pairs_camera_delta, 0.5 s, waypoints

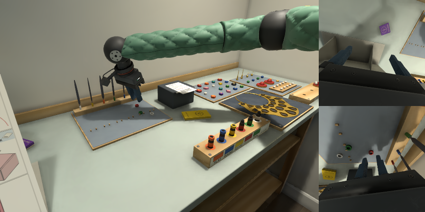R -93 -34 744, 22 72 66, -78 -28 57, 26. L -426 -47 351, 1 90 44, 81 -26 52, 110. Base. Camera 349, -1 -90 -45

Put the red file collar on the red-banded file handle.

R: position x=+0 y=+22 z=+11 rotation rx=+0.0 ry=-0.1 rz=-0.1 | L: position x=+0 y=+0 z=+0 | base forward=+0 left=+0 turn_left=+0.0
